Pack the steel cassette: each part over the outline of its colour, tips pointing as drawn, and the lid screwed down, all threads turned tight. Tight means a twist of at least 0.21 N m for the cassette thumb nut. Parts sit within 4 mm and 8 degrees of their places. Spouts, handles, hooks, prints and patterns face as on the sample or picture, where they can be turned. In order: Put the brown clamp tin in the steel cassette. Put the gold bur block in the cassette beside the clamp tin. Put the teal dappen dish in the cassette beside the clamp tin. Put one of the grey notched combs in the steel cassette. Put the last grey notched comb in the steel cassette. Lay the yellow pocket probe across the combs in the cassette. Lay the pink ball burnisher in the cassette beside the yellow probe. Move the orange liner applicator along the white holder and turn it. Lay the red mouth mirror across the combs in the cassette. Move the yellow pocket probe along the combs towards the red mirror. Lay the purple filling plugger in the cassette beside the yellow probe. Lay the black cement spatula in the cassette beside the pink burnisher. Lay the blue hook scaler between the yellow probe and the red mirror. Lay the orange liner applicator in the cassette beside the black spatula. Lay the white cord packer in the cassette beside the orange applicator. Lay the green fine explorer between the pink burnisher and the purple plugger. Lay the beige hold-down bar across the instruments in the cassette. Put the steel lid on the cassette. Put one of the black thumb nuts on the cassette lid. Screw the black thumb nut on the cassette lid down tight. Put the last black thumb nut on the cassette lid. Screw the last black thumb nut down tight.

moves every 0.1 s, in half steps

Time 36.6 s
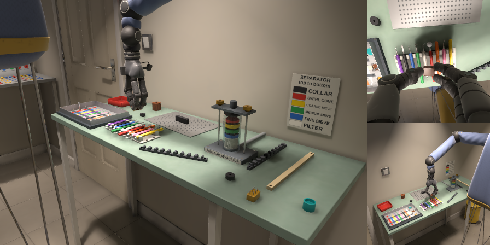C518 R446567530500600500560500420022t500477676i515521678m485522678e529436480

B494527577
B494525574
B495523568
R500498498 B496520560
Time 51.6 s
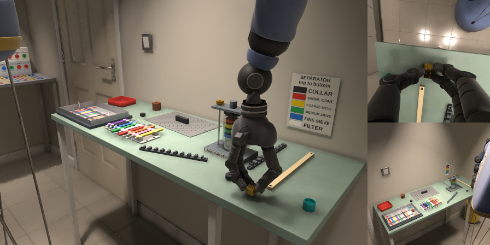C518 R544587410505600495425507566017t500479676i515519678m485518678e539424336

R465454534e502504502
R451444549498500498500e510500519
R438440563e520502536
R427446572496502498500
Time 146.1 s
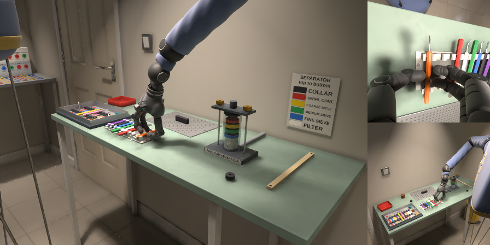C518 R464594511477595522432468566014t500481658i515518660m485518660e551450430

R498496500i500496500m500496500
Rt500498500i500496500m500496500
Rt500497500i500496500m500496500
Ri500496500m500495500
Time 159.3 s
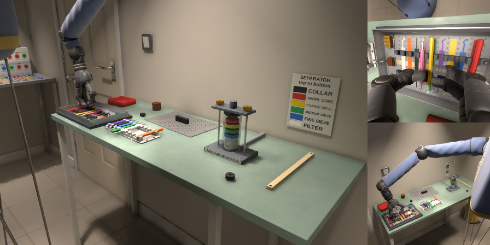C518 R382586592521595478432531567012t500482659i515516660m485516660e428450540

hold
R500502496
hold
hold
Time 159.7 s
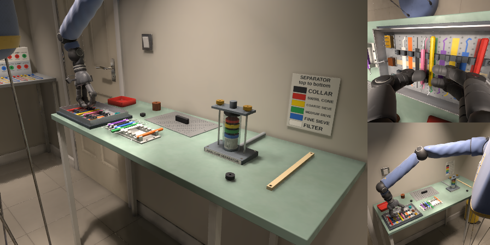C518 R382587592523595477433533566012t500482659i515516660m485516660e424450540

R498510496500498498500e472508503
R500524496498498498500e462506500
R500526498e466514500
R500520498
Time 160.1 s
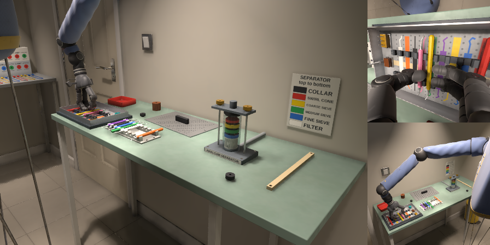C518 R382592592524594476433534566012t500482659i515516660m485516660e419451541

R500518496
R500516498
hold
Rm500501500
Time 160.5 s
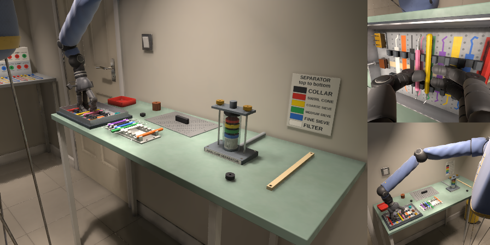C518 R383594592524594476432533566011t500482659i515516660m485515660e419453540

R500502496500500498500t500505500i500495500m500496501
hold
Rt500500499i500495500m500496501
Rt500500499i500500499m500500499
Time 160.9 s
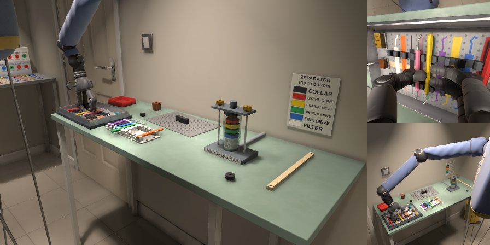C518 R382594592524594477432533566006t500484659i515512660m485512660e418453540

Rt500503498i500499499m500499499
hold
hold
Ri500498499
Rm500498499
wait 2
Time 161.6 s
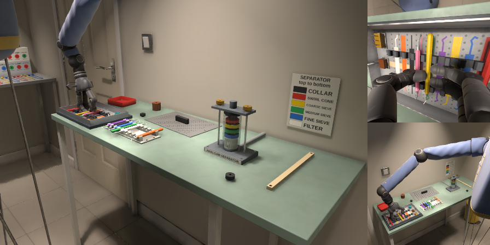C518 R382594592524594477432533566005t500485658i515512660m485512659e418453540

R500488498
R500476498502500502500
R494468503511500509500
R489466507520500518500e586460499
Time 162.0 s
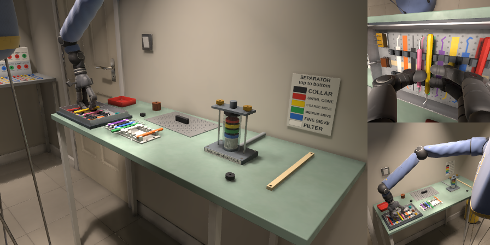C518 R382590593520596482431527567005t500485658i515512660m485512659e425449541

R483472512527500529500e614456492
R480480516534500537500e637472479
R478492516539500542500e649498466
R476502519541500544500
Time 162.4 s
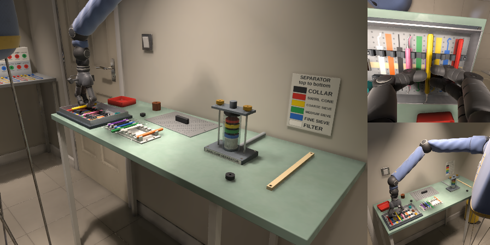C518 R377588597495600507428491569005t500485658i515512660m485512660e451443537

R478510516536500538500
R481518512529500531500
R487520509520500520500
R494518503509500511500
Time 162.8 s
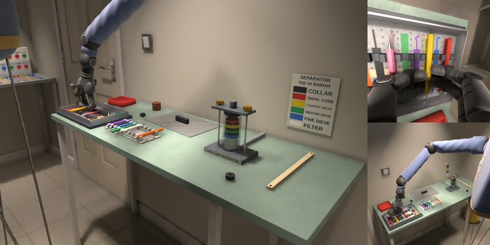C518 R374592601477594524432467565005t500485658i515512660m485512659e470450529

R496514500505500506500
R498514498
R498510496
hold
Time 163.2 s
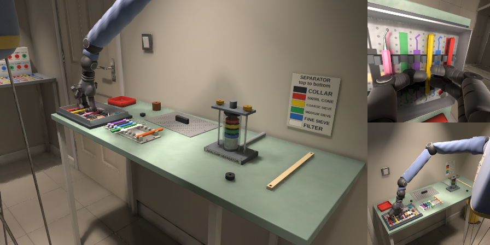C518 R374594601475594525432465565005t500485658i515512660m485512660e471453528

hold
hold
Rt500502499i500499499m500499499
Rt500501500i500499500m500499500
Rt500499500i500501500m500501500
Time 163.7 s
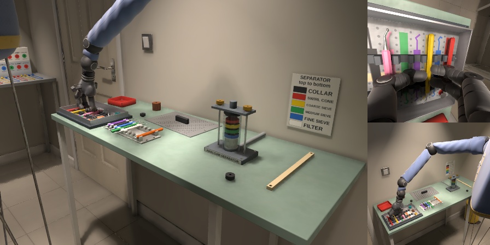C518 R374594601475594525432465565005t500485658i515513660m485513660e471453528

Rt500497500i500502500m500503500
Rt500497500i500503500
Ri500502500
hold
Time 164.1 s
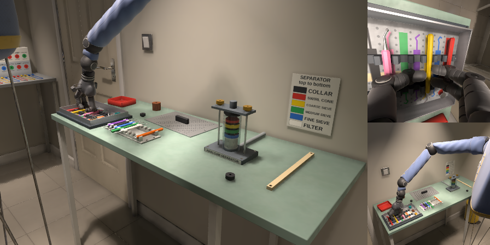C518 R374594601476594525432465565009t500484658i515515660m485515660e471453528

Rt500497500
R500496498
R500484498t500497501
R500470496e506482501
R501454494500500500500t500500501i500501500e506472503
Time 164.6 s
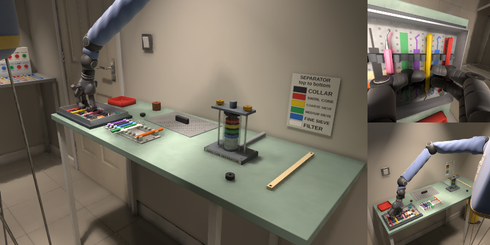C518 R374591601476594525433465565012t500481658i515515660m485516660e472451528

R512446483496500496500t500501500m500501500e512466501
R540448460491500491500e524458495
R562458437484500486500e527452493
R574464424482500482500e529450491
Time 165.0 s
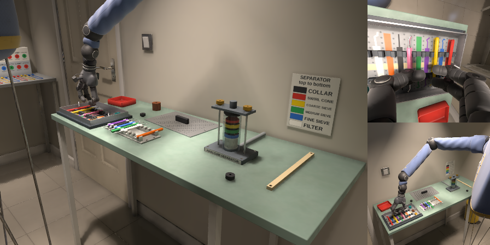C518 R382581593481596520431473567012t500482659i515516660m485516660e478441527

R582472417480500480500e529456489
R583484415478500480500e523470490
R583492415478500480500e517476492
R583500415478500478500e512480495
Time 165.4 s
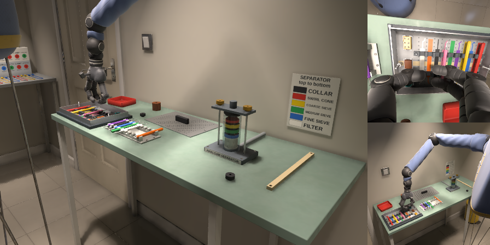C518 R400578575494600506428491569012t500482659i515516660m485516660e485433524

R585506414478500478500e513488493
R583510415480500478500e510496495
R580520417480500480500e519526488
R572528424480500482500e522546484
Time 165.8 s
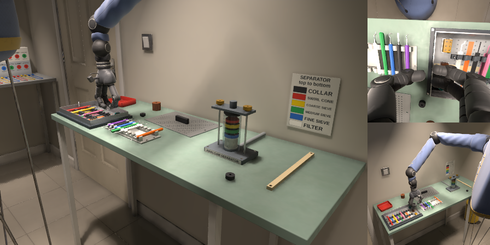C518 R419581557508599493429511569012t500482659i515516660m485516660e489433521

R562526437484500484500
R542522455489500487500
R523516471493500491500
R509504487
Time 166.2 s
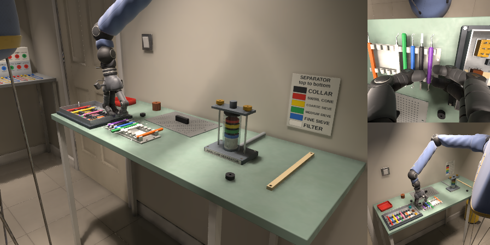C518 R429586547517597484430523568012t500482659i515516660m485516660e491438519

R499498494498500498500
R498498498
hold
R498502498
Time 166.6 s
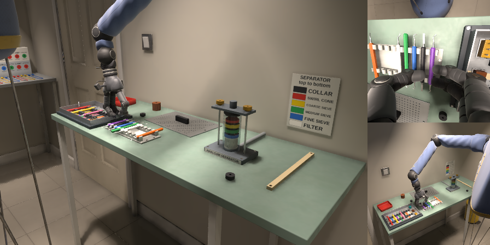C518 R430586546517597483430524568012t500482659i515516660m485516660e491438520

R496512496
R494522497
R494524497
R496520496502502500500
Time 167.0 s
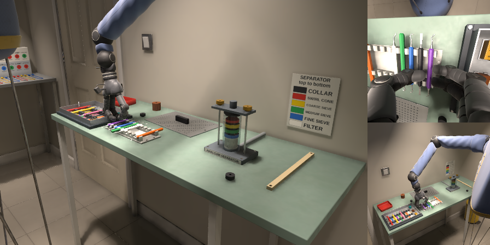C518 R429590546517597483430524568012t500482659i515516660m485516660e489441520

R498516498
R498512498
R498506498
hold
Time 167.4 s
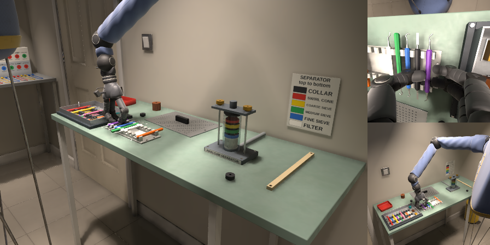C518 R429593546517597484431524568012t500482658i515516660m485516660e489443520

hold
Rt500504501i500495500m500495500
hold
Rt500504501i500495500
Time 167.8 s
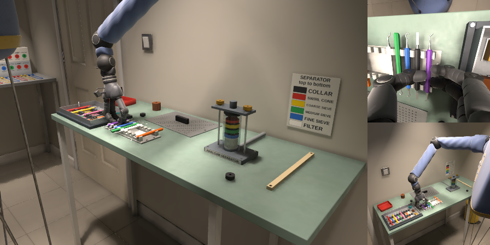C518 R429593546517597484431524568005t500485658i515513660m485513660e489443520

Rt500498500i500499500m500500501
Rt500500499i500499499m500499499
Rt500502498i500498498m500498498
hold
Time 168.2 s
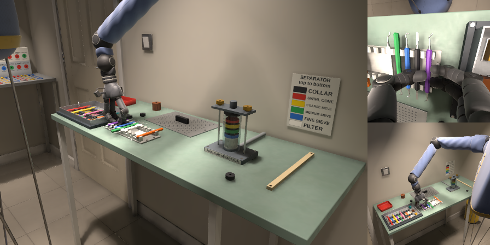C518 R429593546517597484431524568005t500485658i515512659m485513659e489443520

Ri500498499m500498499
hold
Rt500503499
Rm500497499
R498494498t500504499i500497499
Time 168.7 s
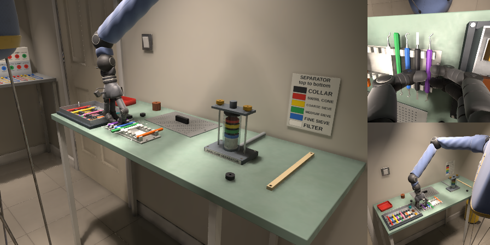C518 R429593546517597484431524568005t500485658i515512659m485512659e489443520

R498484498e504486500
R498472498t500504498m500497499
R498456500t500504498i500496499
R490446505m500496499
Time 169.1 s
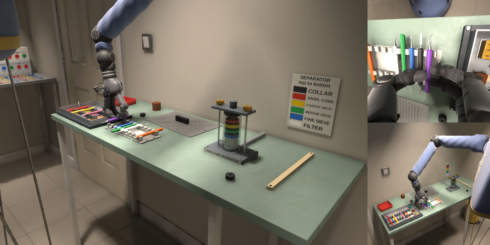C518 R429587546517597484431523569004t500485658i515512660m485512660e490439520

R471446527500500502500
R445456550502500504500e464480524
R427476568504500504500e443492534
R420490577504500504500e432508537
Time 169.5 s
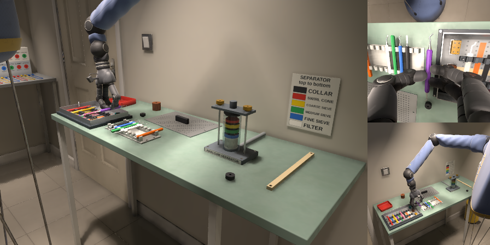C518 R417580558514598486430520569004t500485659i515512660m485512660e484435524

R418496581504500504500e427512536
R416498579507500505500e427514534
R418500577507500505500e425516532
R418500579507500505500e425518528
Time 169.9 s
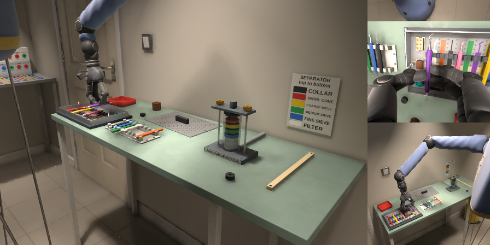C518 R401580574512599488430516570004t500485659i515512660m485512660e467437532

R418508579507500505500e418522527
R420516577507500505500
R427524570506500503500t500505497
R440528557506498503500
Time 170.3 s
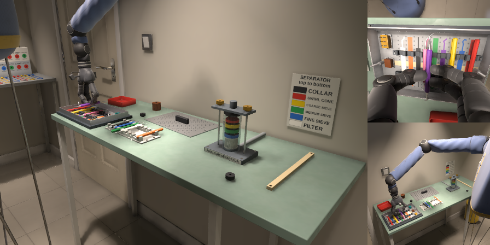C518 R383584592508599491430512570004t500485659i515512660m485512660e449442537

R458522539506500503500
R474514523
hold
hold
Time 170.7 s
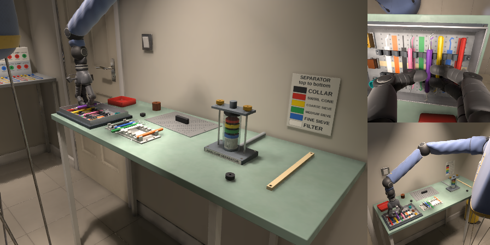C518 R378587597507600493430510570004t500485659i515512660m485512660e442446539

R498498498
hold
R498500498502498500500
R500506498
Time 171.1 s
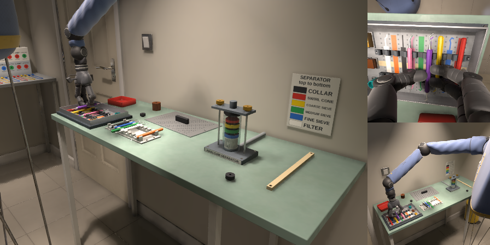C518 R378587597507600494429509570004t500485659i515512660m485512660e442446539

R502512500
R502514500
R500514498
R498512498
